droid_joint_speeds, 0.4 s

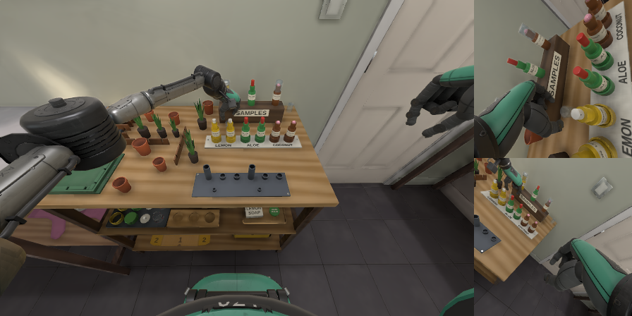R joints 145 102 -108 126 -90 84 -164, 392 -370 272, 0 0 -100, 98 18 0, 10, tips 15 29 125, 15 65 125, 6 43 74, -10 40 66, -21 39 59. L joints 90 12 -88 47 78 -47 -16, 716 35 81, 21 19 -96, -66 75 0, 27, tips 15 -18 125, 15 -76 126, 6 -44 74, -10 -40 66, -21 -39 59. Torso joints 254. Base. Head 0 42. Camera 133 0 464, 66 0 -75, 0 -100 0

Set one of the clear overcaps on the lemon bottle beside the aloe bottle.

[0.00, 0.00, 0.00, 0.00, 0.00, 0.00, 0.00, 0.89, 0.000, 0.000, 0.000, 0.000, 0.000, 0.000, 0.000, 0.000, 0.000, 0.000, 0.000, 0.000, 0.000, 0.000, 0.000, -0.02, 0.01, -0.06, 0.05, -0.11, 0.07, 0.01, 0.72, 0.000, 0.000, 0.000, 0.000, 0.000, 0.000, 0.000, 0.000, 0.000, 0.000, 0.000, 0.000, 0.000, 0.000, 0.000, 0.000, 0.000, 0.000, 0.000, 0.00, 0.00]
